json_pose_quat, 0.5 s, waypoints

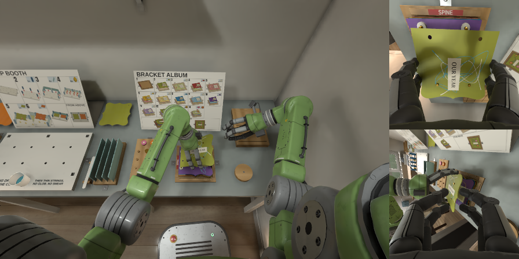R 466 -178 186, 7 78 -62, 16 -62 -76, 20, tips 19 -18 147, 18 18 147, -18 18 147, -18 -18 147. L 444 -46 95, -2 -27 -96, 100 -9 0, 126, tips 18 74 146, 18 -74 146, -18 -74 146, -18 73 146. Base. Head -5 57. Camera 103 -7 796, 54 -5 -84, -9 -100 0
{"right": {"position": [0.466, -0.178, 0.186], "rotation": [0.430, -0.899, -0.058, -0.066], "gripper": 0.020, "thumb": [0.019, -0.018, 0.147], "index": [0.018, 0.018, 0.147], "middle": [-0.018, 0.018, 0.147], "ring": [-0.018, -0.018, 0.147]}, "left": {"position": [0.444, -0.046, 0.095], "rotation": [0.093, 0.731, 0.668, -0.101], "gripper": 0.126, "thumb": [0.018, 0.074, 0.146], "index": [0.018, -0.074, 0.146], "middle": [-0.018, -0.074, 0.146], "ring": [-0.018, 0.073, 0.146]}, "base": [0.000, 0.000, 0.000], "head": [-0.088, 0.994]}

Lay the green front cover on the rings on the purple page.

{"right": {"position": [0.469, -0.184, 0.190], "rotation": [0.418, -0.903, -0.069, -0.068], "index": [0.018, 0.018, 0.146], "middle": [-0.018, 0.019, 0.146]}, "left": {"position": [0.423, -0.056, 0.067], "rotation": [0.004, 0.736, 0.677, 0.002], "gripper": 0.117, "thumb": [0.018, 0.068, 0.148], "index": [0.018, -0.057, 0.151], "middle": [-0.018, -0.057, 0.151], "ring": [-0.018, 0.050, 0.151]}, "head": [-0.085, 0.994]}
